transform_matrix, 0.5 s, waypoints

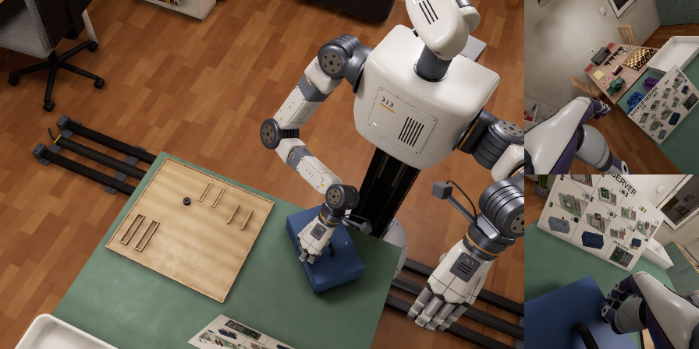R 412 -18 114, 5 0 -100, 100 -6 5, 0, tips 26 46 119, 22 55 123, 4 57 125, -10 43 56, -22 42 50. L 524 260 602, 0 0 -100, -100 0 0, 96, tips 15 12 123, 21 -106 124, 4 -106 125, -13 -107 122, -28 -104 102. Base. Camera 954 171 1487, -42 -30 -86, -62 79 3
right matrix: 0.062 0.997 0.055 0.412 0.998 -0.062 0.004 -0.018 0.007 0.054 -0.998 0.114; gripper: 0.000; thumb: 0.026 0.046 0.119; index: 0.022 0.055 0.123; middle: 0.004 0.057 0.125; ring: -0.010 0.043 0.056; little: -0.022 0.042 0.050
left matrix: 0.000 -1.000 -0.002 0.524 -1.000 0.000 0.000 0.260 0.000 0.002 -1.000 0.602; gripper: 0.096; thumb: 0.015 0.012 0.123; index: 0.021 -0.106 0.124; middle: 0.004 -0.106 0.125; ring: -0.013 -0.107 0.122; little: -0.028 -0.104 0.102
base: 0.000 0.000 0.000

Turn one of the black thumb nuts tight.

right matrix: 0.047 0.998 0.048 0.407 0.999 -0.047 -0.001 -0.018 0.002 0.048 -0.999 0.114; gripper: 0.022; thumb: 0.017 0.026 0.124; index: 0.024 0.068 0.125; middle: 0.007 0.068 0.126; ring: -0.010 0.041 0.063; little: -0.021 0.039 0.058
left matrix: 0.000 -1.000 0.000 0.522 -1.000 0.000 0.000 0.259 0.000 0.000 -1.000 0.602
